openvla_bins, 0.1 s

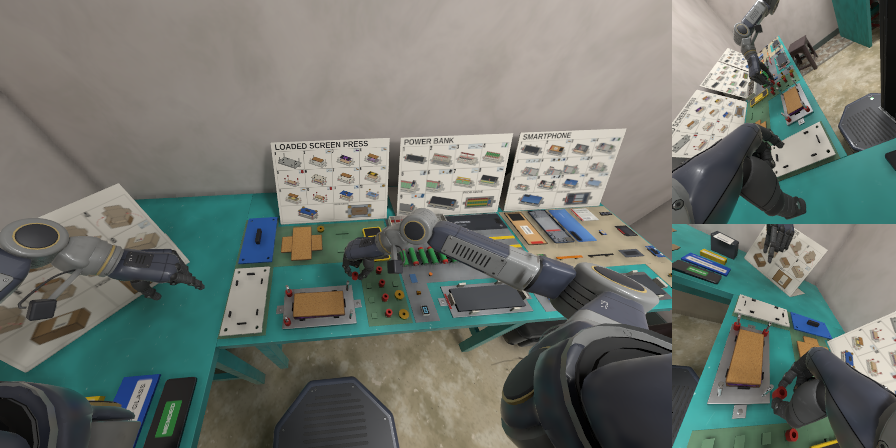R 53 141 629, -7 77 64, -94 -27 22, 6, tips 15 31 124, 16 60 125, 6 44 70, -10 41 62, -21 40 56. L -367 155 522, 0 65 76, -97 20 -17, 54, tips 15 0 124, 15 -94 125, 6 -44 74, -10 -40 66, -21 -40 59. Base. Camera 667, 0 -65 -76

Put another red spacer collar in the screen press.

123 130 129 128 128 128 0 128 131 127 129 125 127 128 128 127 128 128 127 128 128 128 128 128 128 128 128 128 144 128 128 128 128 128 128 128 128 128 128 128 128 128 128 128 128 128 128
